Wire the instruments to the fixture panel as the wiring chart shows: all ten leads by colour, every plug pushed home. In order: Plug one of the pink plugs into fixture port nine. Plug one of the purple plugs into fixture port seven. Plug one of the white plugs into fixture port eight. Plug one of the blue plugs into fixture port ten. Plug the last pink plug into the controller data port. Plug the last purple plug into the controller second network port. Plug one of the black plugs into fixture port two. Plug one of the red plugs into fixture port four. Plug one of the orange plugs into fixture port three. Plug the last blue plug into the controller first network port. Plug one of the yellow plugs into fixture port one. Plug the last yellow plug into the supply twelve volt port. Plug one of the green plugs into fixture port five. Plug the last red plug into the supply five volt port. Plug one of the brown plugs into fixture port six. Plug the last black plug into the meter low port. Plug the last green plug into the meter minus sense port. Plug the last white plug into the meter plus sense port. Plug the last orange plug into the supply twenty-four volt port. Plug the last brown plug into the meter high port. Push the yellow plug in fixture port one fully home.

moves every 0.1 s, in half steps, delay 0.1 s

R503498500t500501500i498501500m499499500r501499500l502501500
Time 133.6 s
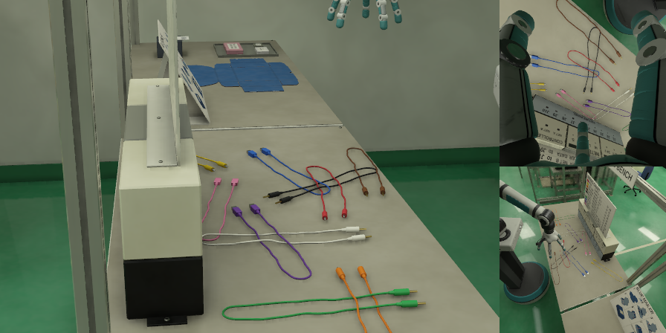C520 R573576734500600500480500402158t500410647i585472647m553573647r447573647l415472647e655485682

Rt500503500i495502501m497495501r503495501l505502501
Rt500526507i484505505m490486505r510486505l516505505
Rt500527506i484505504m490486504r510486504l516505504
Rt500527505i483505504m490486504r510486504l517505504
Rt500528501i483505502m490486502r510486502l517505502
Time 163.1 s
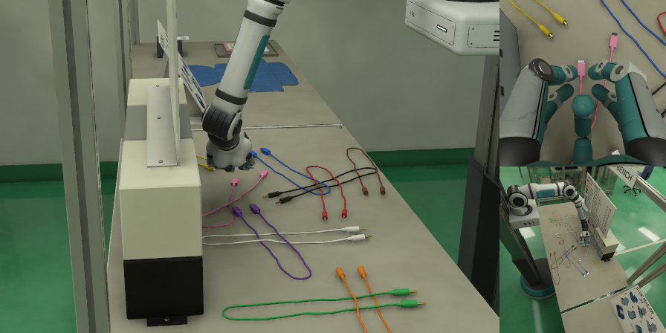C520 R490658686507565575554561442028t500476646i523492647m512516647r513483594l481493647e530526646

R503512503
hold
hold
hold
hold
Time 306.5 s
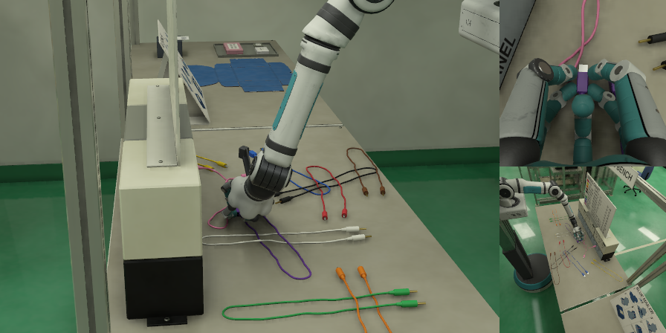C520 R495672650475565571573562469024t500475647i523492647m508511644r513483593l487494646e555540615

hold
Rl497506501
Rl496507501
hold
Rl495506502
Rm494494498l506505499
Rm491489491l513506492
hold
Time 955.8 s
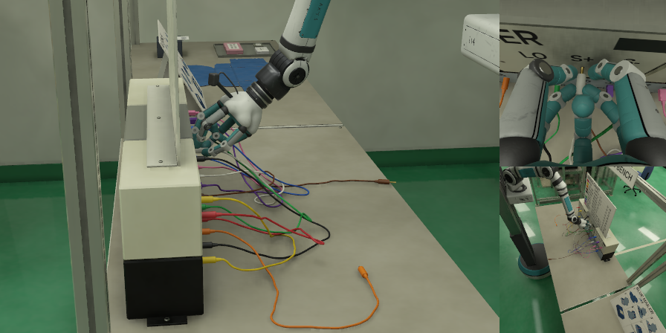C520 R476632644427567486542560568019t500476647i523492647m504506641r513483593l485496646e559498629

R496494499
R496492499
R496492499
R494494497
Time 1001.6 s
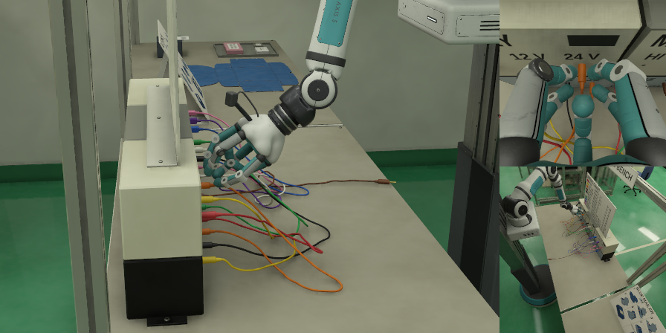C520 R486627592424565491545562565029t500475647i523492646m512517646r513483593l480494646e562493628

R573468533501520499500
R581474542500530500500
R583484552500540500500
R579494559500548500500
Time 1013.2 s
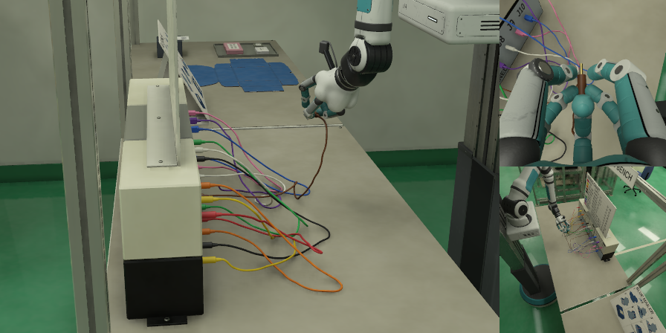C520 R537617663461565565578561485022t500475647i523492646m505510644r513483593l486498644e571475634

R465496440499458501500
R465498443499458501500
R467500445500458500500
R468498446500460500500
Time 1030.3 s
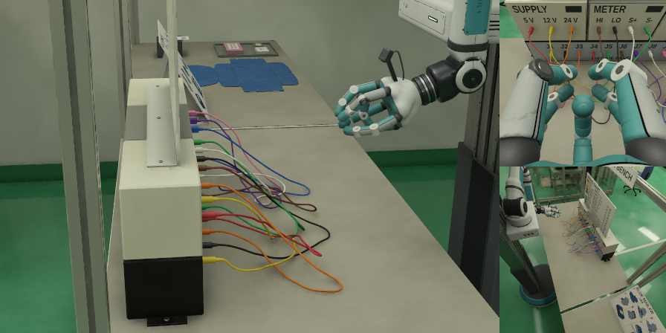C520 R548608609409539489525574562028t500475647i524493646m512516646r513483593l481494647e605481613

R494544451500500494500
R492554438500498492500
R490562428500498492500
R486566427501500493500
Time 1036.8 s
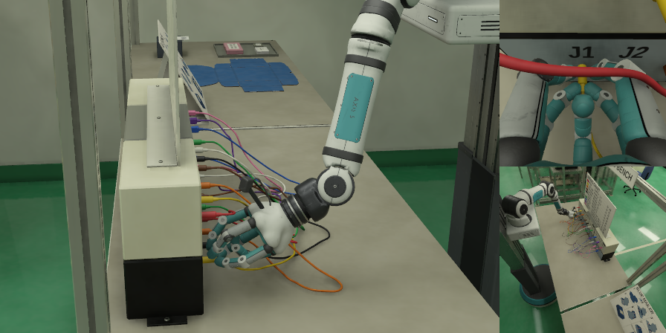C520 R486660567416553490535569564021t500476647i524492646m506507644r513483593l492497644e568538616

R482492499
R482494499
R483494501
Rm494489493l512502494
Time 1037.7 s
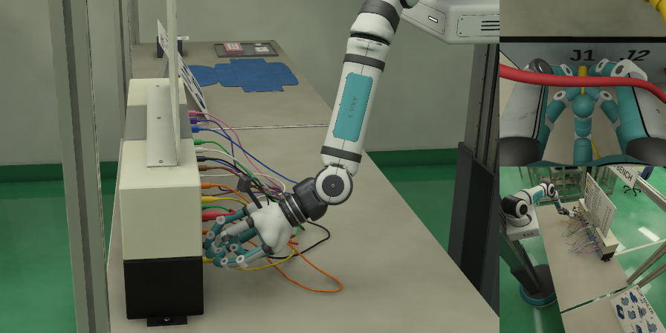C520 R486660567416553490535569564021t500476647i524492646m506507644r513483593l492497645e568538616

hold
Rm503504500l494498500
Rm504506501
Rm504506500l493498500
Rm505505500l493497500
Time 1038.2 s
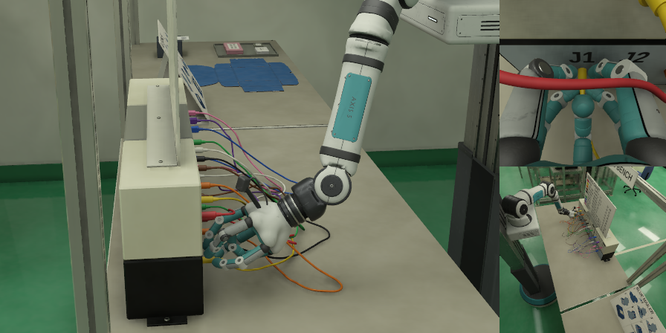C520 R485659567416553490535569563024t500476647i524492646m509512645r513483593l486495644e568539616

Rm505505500l493497500
R503496503m503504501l494498501
Rl498500502
Rm500501502
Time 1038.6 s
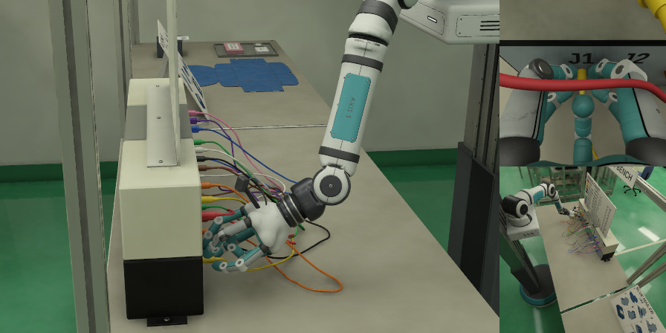C520 R485659567416553490535569563029t500475647i524492646m513517645r513483593l479493645e568538616

hold
Rl501500501
Rl501500501
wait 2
R507496504
R513496504
R521496503
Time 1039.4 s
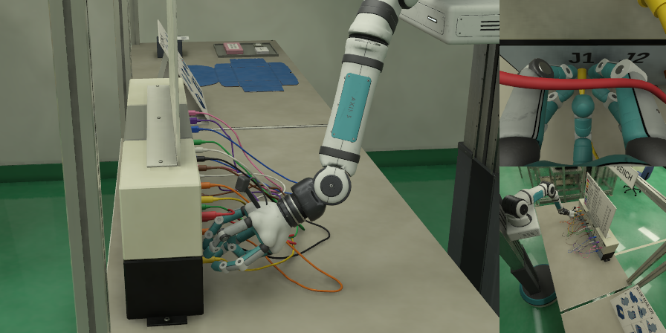C520 R485659567416553490535569563029t500475647i524492646m513517646r513483593l481493647e568538616

R528496505
R533498503
R534498499
R534500493
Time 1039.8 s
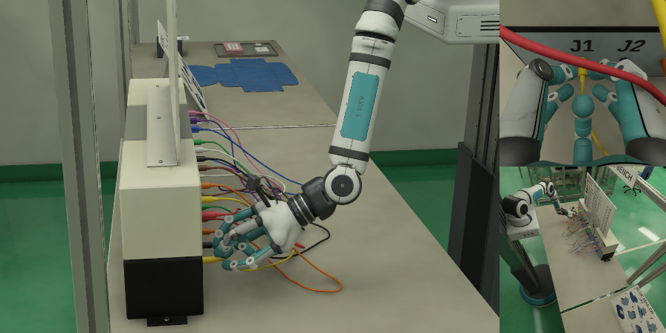C520 R491659567416553490535569564029t500475647i524492646m513517646r513483593l481493647e570536614

R532498486
R529498481
R525496476
R521498481
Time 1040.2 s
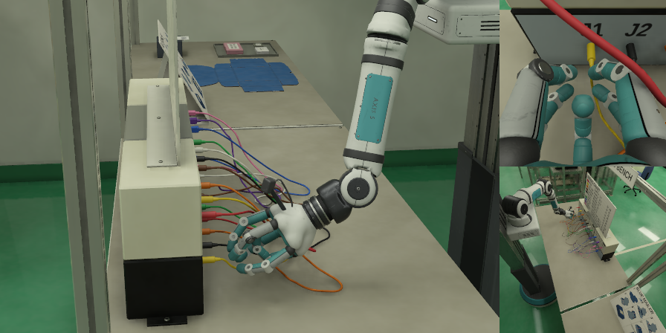C520 R497659564416553490535569563029t500475647i524492646m513517646r513483593l481493647e574536612

R515496487
R508496494
hold
hold
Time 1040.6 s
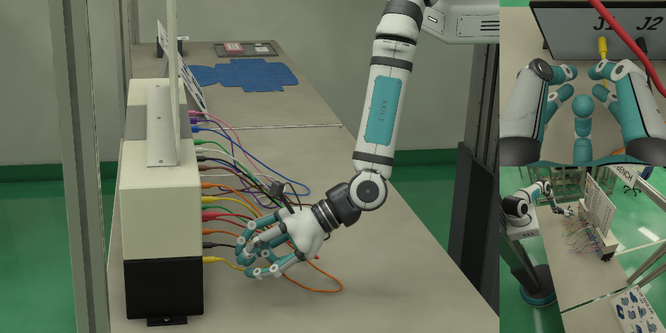C520 R500659561416553490535569564029t500475647i524492646m513517646r513483593l481493647e576537611

hold
R507498504
R514498502
R524496503
R533494503
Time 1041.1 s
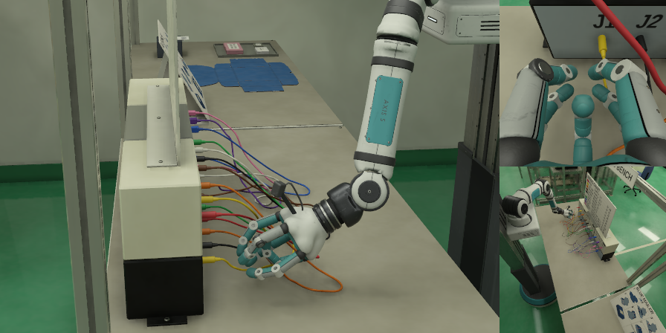C520 R502659561416553490535569563029t500475647i524492646m513517646r513483593l481493647e578536610

R544492505
R555490508
R564486510
R570480510
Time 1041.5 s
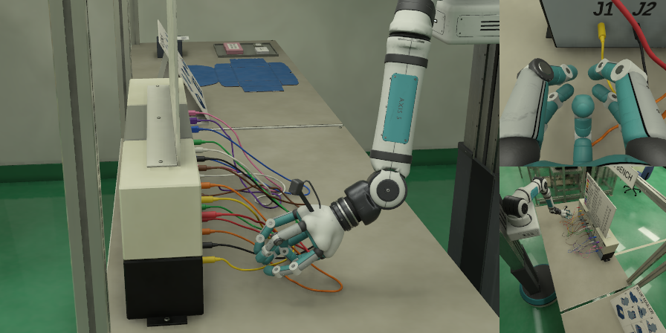C520 R510658562416553490535569563029t500475647i524492646m513517646r513483593l481493647e581533608

R573474516
R573468521
R570458530
R566448537
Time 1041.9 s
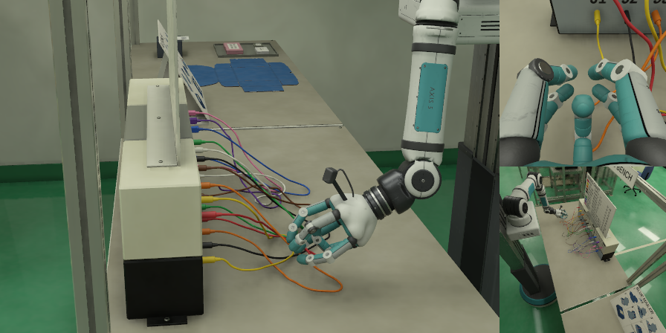C520 R528652565416553489535569563029t500475647i524492646m513517646r513483593l481493647e592521604

R560438547500500503500
R553432557500500506500
R545426566499502507500
R538422571499502507500
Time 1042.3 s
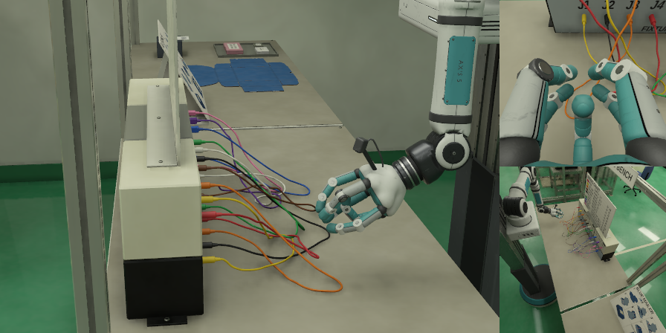C520 R539641575415551489533570563029t500475647i524492646m513517646r513483593l481493647e598509604

R531422575500502508500
R526422578500502508500
R519424580499502510500
R513428583500500511500
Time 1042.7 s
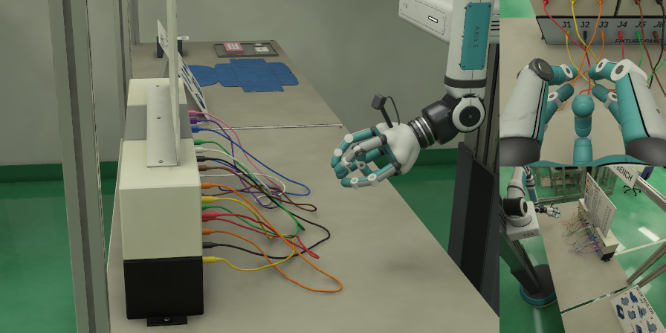C520 R547622592412546489530572562029t500475647i524492646m513517646r513483593l481493647e604490608

R508436576500500508500
R507444563499502507500
R505460548499502507500
R503474532
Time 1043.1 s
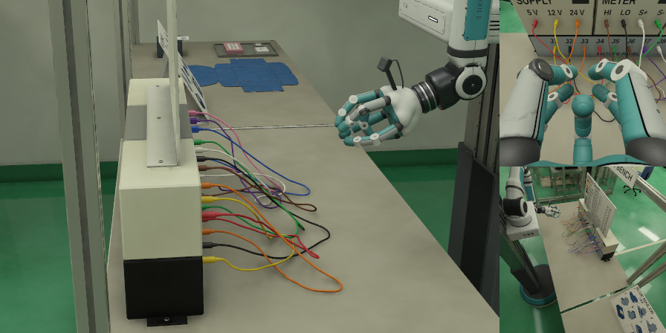C520 R549609607409541488525574562029t500475647i524492646m513517646r513483593l481493647e605481613

R502488515
R500496506
hold
hold
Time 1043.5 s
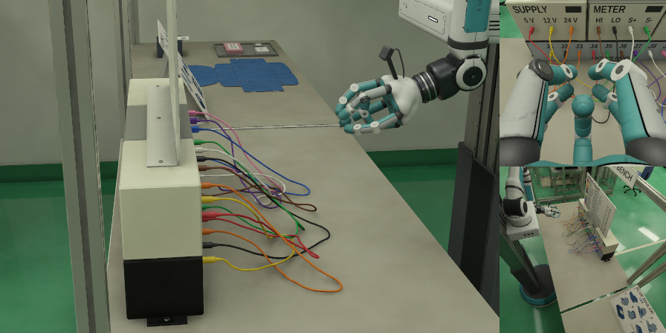C520 R549607610409539489525575562029t500475647i524492646m513517646r513483593l481493647e605480614

R500498503
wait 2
R497500503
hold
R500498503
hold
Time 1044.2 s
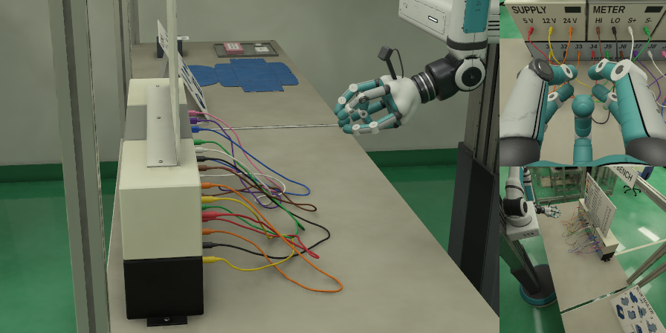C520 R548607610409539489525575562029t500475647i524492646m513517646r513483593l481493647e605480614

hold
hold
hold
hold
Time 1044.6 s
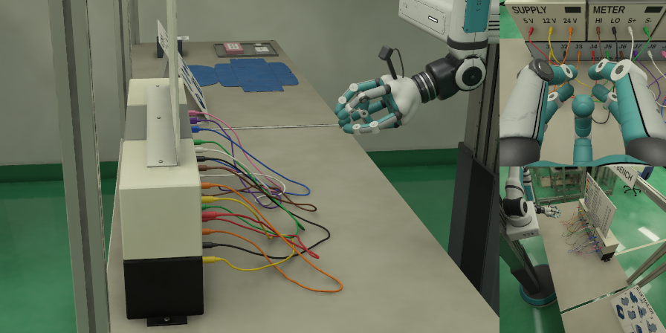C520 R548607610409539489525575562029t500475647i524492646m513517646r513483593l481493647e605480614

hold
hold
hold
hold
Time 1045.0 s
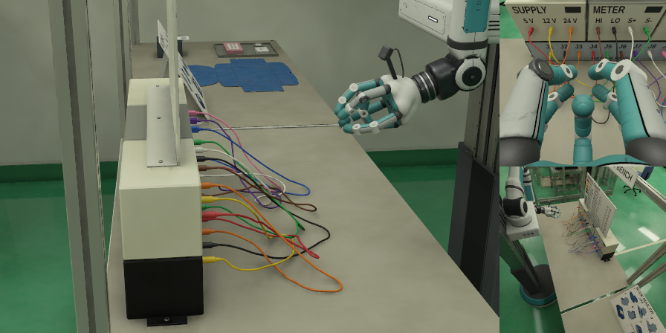C520 R548607610409539489525575562029t500475647i524492646m513517646r513483593l481493647e605480614

done
